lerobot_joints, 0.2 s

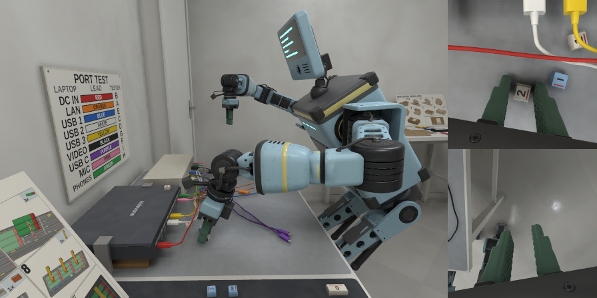R joints 146 49 -90 100 -73 102 -148, 511 -261 207, 3 2 -100, 35 -94 0, 23. L joints 121 71 -91 91 86 -66 7, 584 460 15, 33 -8 -94, -24 -97 -1, 27. Torso joints 306. Base. Camera 514 1049 398, 2 -97 -25, -100 -2 -3
{"right_j1.pos": 146.3, "right_j2.pos": 48.8, "right_j3.pos": -90.4, "right_j4.pos": 99.6, "right_j5.pos": -73.0, "right_j6.pos": 102.0, "right_j7.pos": -147.8, "right_grip.pos": 21, "left_j1.pos": 120.8, "left_j2.pos": 70.7, "left_j3.pos": -91.4, "left_j4.pos": 91.3, "left_j5.pos": 86.2, "left_j6.pos": -66.3, "left_j7.pos": 7.2, "left_grip.pos": 25, "t1.pos": 305.6, "forward.pos": 0.0, "left.pos": 0.0, "turn_left.pos": 0.0}

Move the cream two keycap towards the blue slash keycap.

{"right_j1.pos": 146.3, "right_j2.pos": 48.7, "right_j3.pos": -90.4, "right_j4.pos": 99.5, "right_j5.pos": -73.0, "right_j6.pos": 102.0, "right_j7.pos": -147.8, "right_grip.pos": 21, "left_j1.pos": 120.6, "left_j2.pos": 70.4, "left_j3.pos": -91.5, "left_j4.pos": 90.8, "left_j5.pos": 86.4, "left_j6.pos": -66.5, "left_j7.pos": 7.0, "left_grip.pos": 11, "t1.pos": 305.4, "forward.pos": 0.0, "left.pos": 0.0, "turn_left.pos": 0.0}
